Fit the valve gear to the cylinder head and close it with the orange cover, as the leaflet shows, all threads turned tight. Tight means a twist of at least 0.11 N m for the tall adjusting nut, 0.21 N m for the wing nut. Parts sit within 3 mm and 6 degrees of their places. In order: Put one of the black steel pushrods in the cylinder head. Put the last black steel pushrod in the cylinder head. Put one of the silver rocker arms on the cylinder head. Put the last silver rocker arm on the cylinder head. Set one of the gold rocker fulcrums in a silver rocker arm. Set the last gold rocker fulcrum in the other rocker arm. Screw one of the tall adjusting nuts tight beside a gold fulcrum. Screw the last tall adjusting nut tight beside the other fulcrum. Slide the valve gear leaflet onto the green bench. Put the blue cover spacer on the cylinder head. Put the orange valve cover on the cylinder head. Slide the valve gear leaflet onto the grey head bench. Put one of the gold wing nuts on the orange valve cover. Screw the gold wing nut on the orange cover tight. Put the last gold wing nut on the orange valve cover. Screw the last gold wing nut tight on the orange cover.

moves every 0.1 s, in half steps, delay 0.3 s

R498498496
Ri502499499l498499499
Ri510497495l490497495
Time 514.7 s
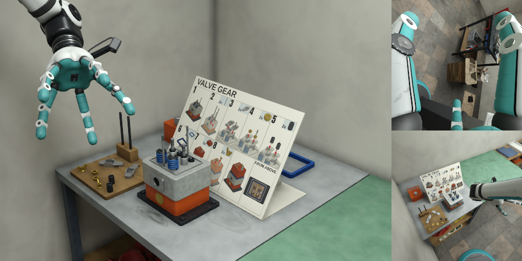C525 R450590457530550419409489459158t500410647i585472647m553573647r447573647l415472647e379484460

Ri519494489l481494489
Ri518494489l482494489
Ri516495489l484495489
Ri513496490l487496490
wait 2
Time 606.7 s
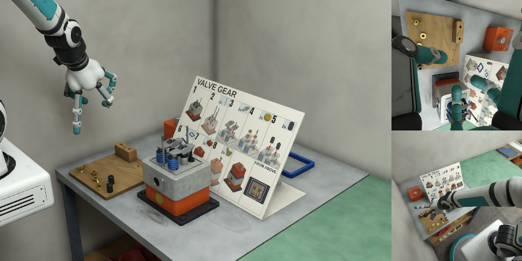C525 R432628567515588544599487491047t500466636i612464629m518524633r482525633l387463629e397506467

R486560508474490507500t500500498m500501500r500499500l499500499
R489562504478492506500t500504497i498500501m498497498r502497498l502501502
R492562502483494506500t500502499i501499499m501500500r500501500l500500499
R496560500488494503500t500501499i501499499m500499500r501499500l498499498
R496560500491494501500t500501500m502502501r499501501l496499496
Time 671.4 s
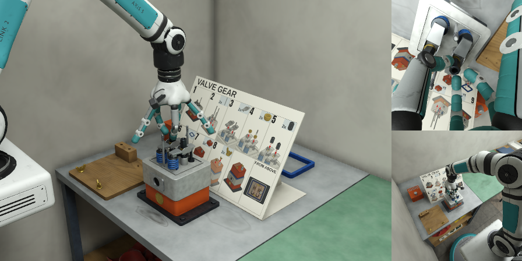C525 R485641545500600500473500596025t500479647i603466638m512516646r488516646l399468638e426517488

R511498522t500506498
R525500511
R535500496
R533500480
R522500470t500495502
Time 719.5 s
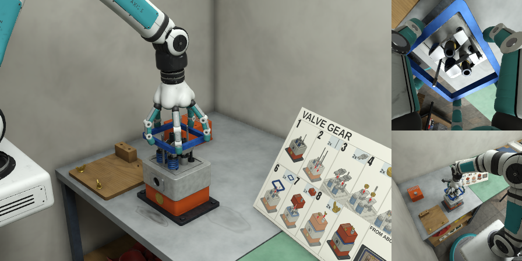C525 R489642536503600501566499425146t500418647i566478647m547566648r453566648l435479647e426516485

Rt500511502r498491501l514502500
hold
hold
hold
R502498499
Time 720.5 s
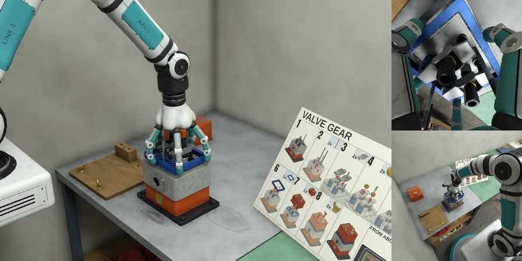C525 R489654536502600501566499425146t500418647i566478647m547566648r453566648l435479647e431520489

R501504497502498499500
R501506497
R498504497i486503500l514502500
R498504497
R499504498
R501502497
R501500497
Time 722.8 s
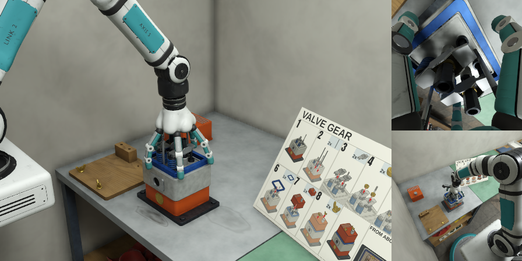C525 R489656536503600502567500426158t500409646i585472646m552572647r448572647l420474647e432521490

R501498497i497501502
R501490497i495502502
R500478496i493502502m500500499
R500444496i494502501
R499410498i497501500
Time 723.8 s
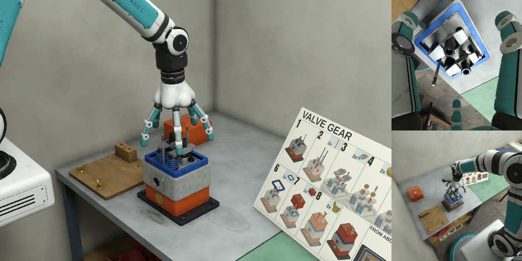C525 R489636536503600502567500426158t500410646i586472646m552573646r447573646l414472647e424515483

hold
R499494498501496497500t500502500i497501500m499498500r501498500l502501500
R497470507508470486500t500506500i494502500m497495500r503495500l505502500
R496446516515444475500t500509500i491503500m495492500r505493500l508503500
R494448525518434464500t500510500i490503500m494491500r506492500l509503500
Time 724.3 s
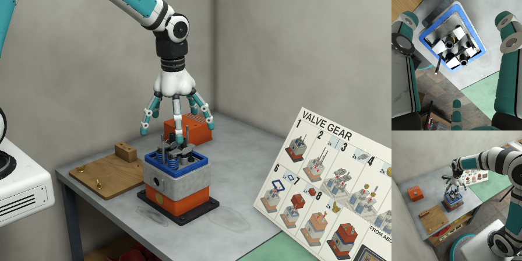C525 R489631536503600502567500426158t500410646i586472646m552573646r447573646l415472647e421513481

R495464534519436458500t500510500i490503500m493491500r506491500l510503500
R495476543517438455500t500508500i490503500m493491500r507491500l510503500
R497484549515438451500t500506500i490504500m493491500r507491500l510503499
R495488554510438450500t500505500i489504500m493491500r507491500l510503500
R496488559502438452500t500506500i489504500m493491500r507490500l510503500
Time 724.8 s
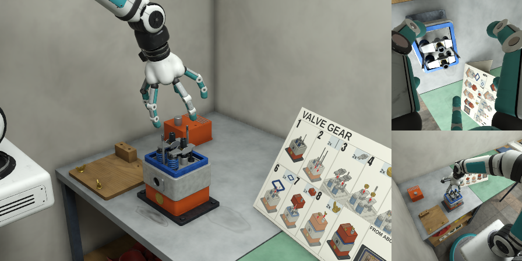C525 R489620544526594523593482468137t500423647i572476646m544561646r455562647l427476647e410508472

R496490568490436457500t500507500i488504500m493490500r507490500l511504500
R498494574480434463500t500508500i488504500m493490500r507490500l511504500
R496494579475434466500t500509500i488504500m493490500r507490500l511504500
R495494580472434465500t500509500i489504500m493490500r507490500l511503500
R495496580474434464500t500509500i489503500m493490500r507490500l511503500
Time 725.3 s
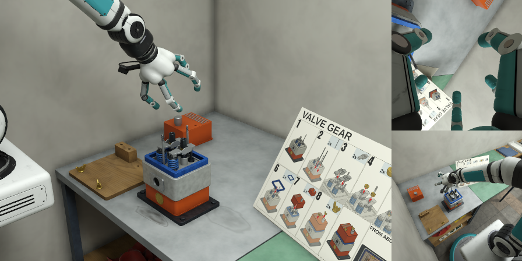C525 R488617562542578546579443524108t500433647i556482646m534548646r465548647l442481647e406507472

R496498579476434463500t500509500i490503500m494491500r507491500l511504500
R496498579476434461500t500510500i495501500m497496500r503496500l506502500
R496500579477434458500t500510500i495501500m498497500r503496500l505502500
R495502578479436457500t500511500l504501500
R495506578478436460500t500501499m498497499r502497499l504501499
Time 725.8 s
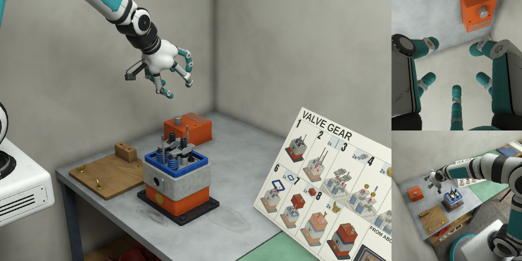C525 R487616583538577551531438572079t500445647i542486647m526535647r474536647l456485647e413511483

R497510572471438464500t500504499i492503498m495493498r505493498l509503498
R497514569465438470500t500502500i500501500m499500500r500499500l501500500
R499518564457438479500m501501501r499501501
R498524559451440488500t500504501l497499501
R499532552453444496500t500502499i498501499m499498499r501498499l503501499
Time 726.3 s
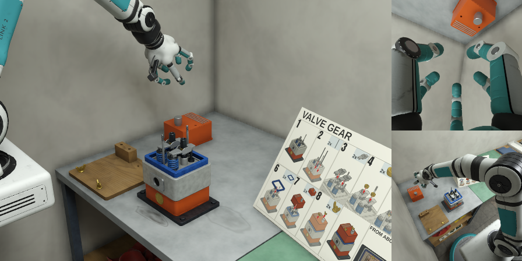C525 R486619608534577554455463581062t500456646i535488646m521529645r479529646l465489646e418518497

R500538542457448498500t500502500i501499500m501501500r500501500l499500500
R501544532462452499500l499500500
R501552525469458502500i502499501m501502501
R501560521473460505500r499501500
R500572516477462504500
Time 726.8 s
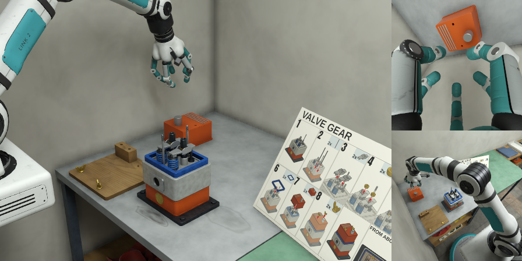C525 R486629622517594530415499553061t500460646i536489646m522530646r478530646l464488646e427536517

R499596510488466500500
R499590503496476498500
R499544498
R501506497502498499500
hold
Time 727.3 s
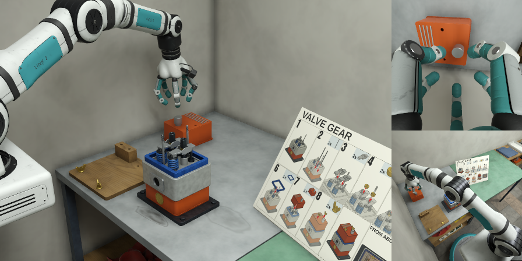C525 R485651627507599513402504519063t500461647i538488647m523532647r477532646l463488646e433562531

hold
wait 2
R498496497
hold
hold
R500496496
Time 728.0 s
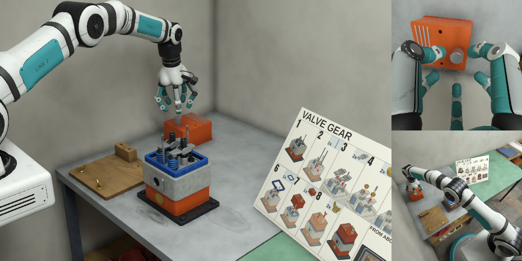C525 R485654627507599514402505517063t500461647i538488647m523532647r477532646l463488646e434565532

hold
R501492497
R501464497
R500428496
R500406496
R498410497
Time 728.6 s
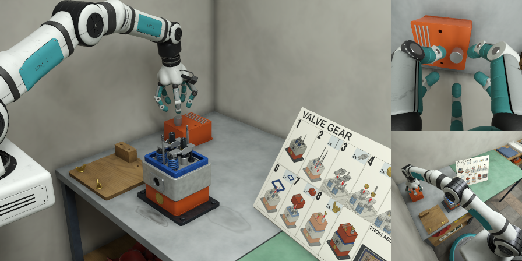C525 R485653627507599514402505517063t500461647i538488647m523532647r477532646l463488646e434564531

R498444497
R500480496
hold
hold
hold
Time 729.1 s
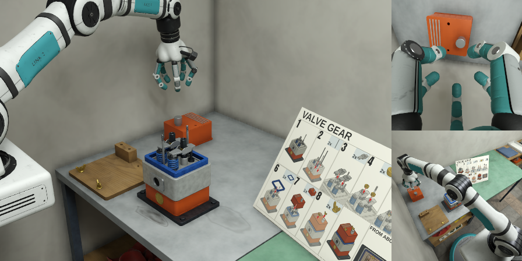C525 R485634627507599514402505517063t500461647i538488647m523532647r477532646l463488646e432558529

hold
hold
R498498497
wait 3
R490512495504502484500
R480528494508506470500
R472532491510506466500
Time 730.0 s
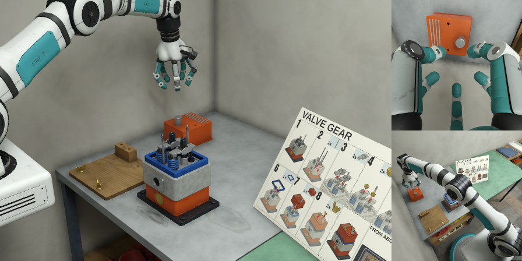C525 R485634627507599514402505517063t500461647i538488647m523532647r477532646l463488646e432558529

R480560494508504474500
R489598497505502485500
R498590497503502493500
R498540497
hold
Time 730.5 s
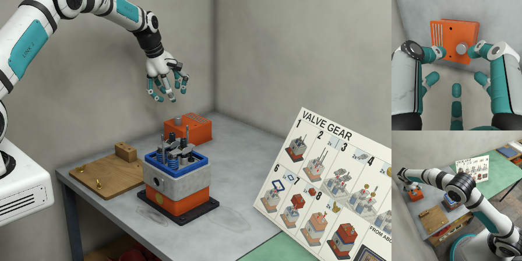C525 R481643626529594519405525521063t500461647i538488647m523532647r477532646l463488646e425548527

hold
R501500497m500499500
R508520502499498498500t500504500i496501500m498496500r502497500l503501500
R515538505t500505500i495502500m497496500r503496500l504501500
R516544507t500505500i495502500m497496500l504501500
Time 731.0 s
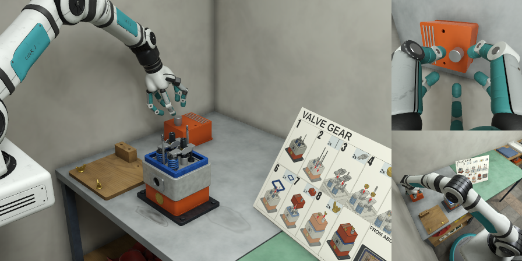C525 R481655626532593520406527522063t500461647i538488647m523532647r477532646l463488646e425551529

R515538505t500505500i495502500m496496500r503496500l504501500
R511530503t500505500i495502500m497496500r503496500l504501500
R508522502t500505500i495501500m497496500l504501500
R505514501t500505500i495501500m497495500r503496500l504501500
R502506499t500505500i495501500m497495500r503496500l504502500
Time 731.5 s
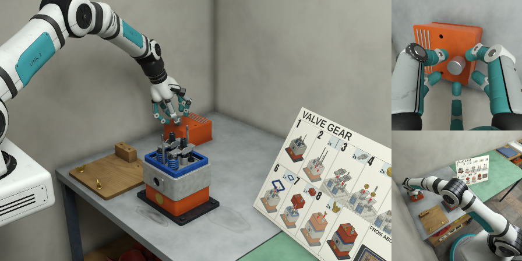C525 R485665628532593519406528521051t500467647i532490647m520527647r480527646l467489646e427560533

R501500497t500505500i495502500m497495500l504502500
Rt500505500i495502500m497496500r503496500l504502500
Rt500505500i495502500m496495500r503496500l504501500
R499498498t500505500i495502500m496495500r503496500l504501500
Rt500505500i494502500m496495500r503496500l504501500
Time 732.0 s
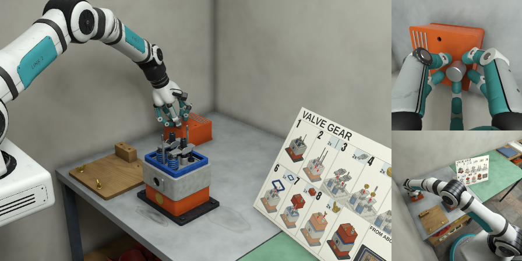C525 R486668629532593519406528521036t500475647i525492647m515521647r484522646l472491646e428563534

Rt500505500i494502499m499499499r503496500l504501500
Rt500500499i494502500r503496500l505501500
Rt500499499i499500499r501500500l505501500
Rr500500499l502501500
Rt500511496i487504493m492489494r508489493l511504494
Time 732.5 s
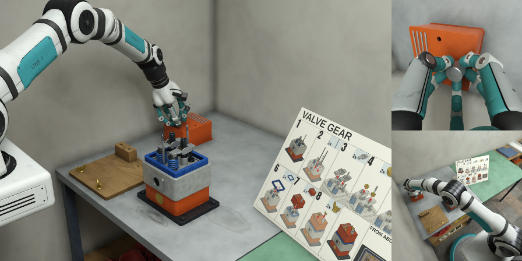C525 R486668629532593520406528522026t500480647i518494647m513517647r487517647l478493647e428563534

Rt500520491i476508485m485480486r515479485l522507486
Rt500520490i475508484m485479485r515479485l523508485
Rt500517491i478508486m487481487r514480486l522507486
Rt500517490m488481486r514480485l523507485
R501494497t500518490i478508485r514479485
Rt500518489i477509484m487480485l524507484
R499494498t500519489r515478484
Ri476509484m487479485l525508484
R499494498t500520488i476509483m486479484r515477483l525508483
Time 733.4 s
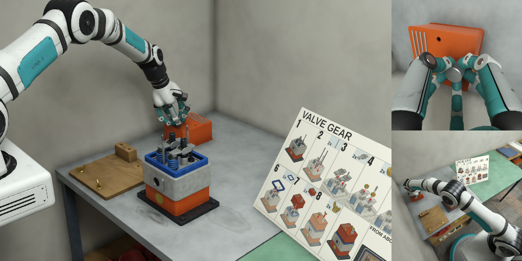C525 R486669629532593519406528521022t500482646i516494646m510515646r489516646l480494646e428564534

Ri475509483m486478484l526508483
R501484497i474510482m485477483r516476482l526508482
R501468497t500521487i474510481m485477482r516475481l527508481
R501438497503502501500
R500404496504508502500t500523485i472511479m484475480r517474479l529509479
R499384494508516505500r518473478l530509479
R499382491509522507500
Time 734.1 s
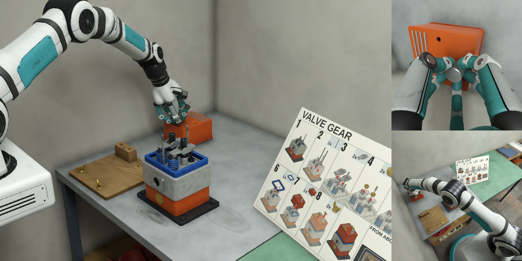C525 R486666629532593519406528521021t500482646i515494646m510515645r489516646l480494646e428562533

R502384487511528510500
R503384482513536511500
R503388475515544514500
R502396468518550517500
R503410463519554519500
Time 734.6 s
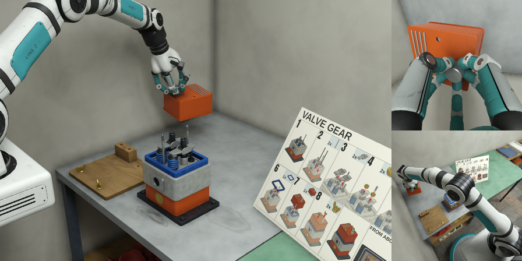C525 R486638628529593520410520538021t500482646i515494646m510515645r489516646l480494646e426548527

R505424457517556520500
R506440452517556520500
R505452450517556520500t499523485i472511479r517472478
R504460449514558520500
R506466448512558521500
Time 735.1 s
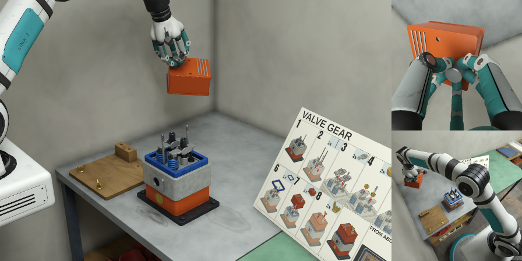C525 R487612620523595522437497578021t500482646i515495646m510515645r489516646l480494646e425535517

R506474445513556522500
R506478445512556521500
R505480443511558522500
R505484443509558523500
R507488442509558523500
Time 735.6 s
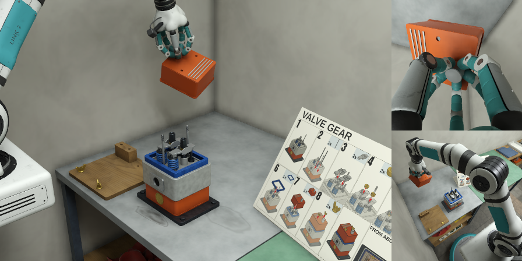C525 R488603606516596525490477597021t500482646i515495646m509515645r488516646l480494646e424525505

R506490440509558523500t499523485m486474480l529510479
R506490440507556524500
R506492440507556524500
R506494440504558523500
R506496440503558524500
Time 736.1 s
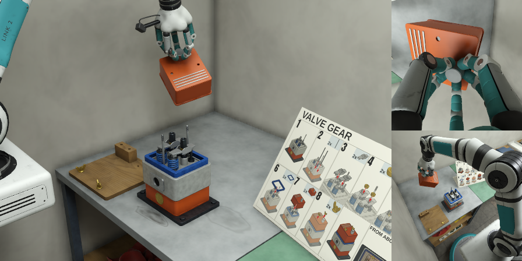C525 R489600591509596527548472583021t500482646i515495646m509515645r488516646l480494646e422519495

R506496440503558524500t499523485r518472477
R506496440503556524500t499523485m486474480l529510479
R506496440503556524500t499523485
R506498440501558525500t499523485
R506498440499558526500t499523485
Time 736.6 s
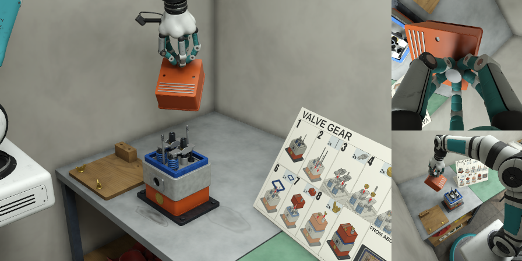C525 R491600577503596528586483548021t500482646i515495646m509515645r488516646l480494646e421514486

R506498440499556526500t498523485i473511479m486474480
R507500442499556526500t498523485
R505500443499558526500t498523485i473511480
R505498443497556525500t498523485
R505500446495556526500t498523485r517471477
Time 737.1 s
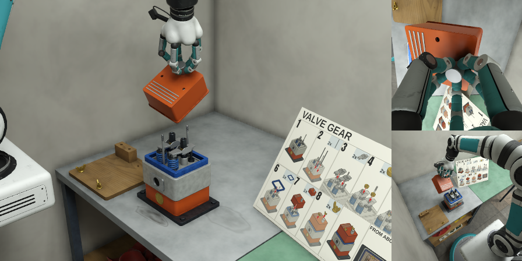C525 R493600560495595530599508489021t500482646i515495646m509515645r488516646l480494646e420512479

R506500448496556528500t498523485
R504502449494556529500t498523485
R505502450493556527500t498523485
R504502453493556527500t498523485i473512479
R505504457491556528500t498523485
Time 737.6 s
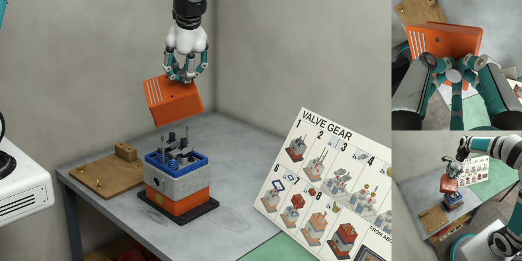C525 R494601547489594532578528444021t500482646i515495646m510515645r488516646l480494646e419511474

R504506460491554528500t498523485
R504510465490554530500t498523485
R502512468490556530500t498523485i473512480
R501530478491548524500t498523485
R500558488494534517500t498523485
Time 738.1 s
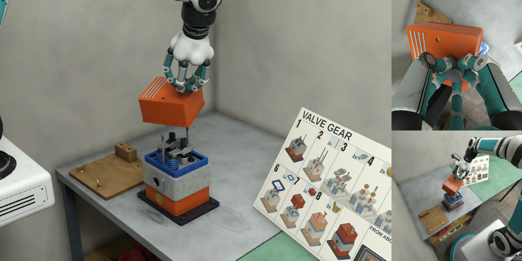C525 R495603534481592533523537410021t500482646i515495646m510515645r488516646l480494646e421511471

R500584493497518511500t498523485
R500600496499506505500t498523485
R499580498t498523485m486474481
R499536498t498523485
R498502497502500499500t498523485
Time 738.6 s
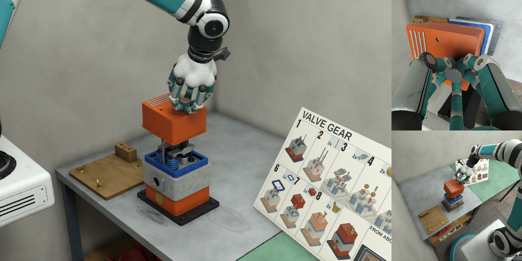C525 R496614529476591535482531407021t500482646i515495646m510515645r488516646l480494646e428513472

Rt498523485m487474481r517471476
Rt498523485i474512480
R499496498497500499500t498523485
R498498501492498498500t498523485
R498500501491496496500t498523485
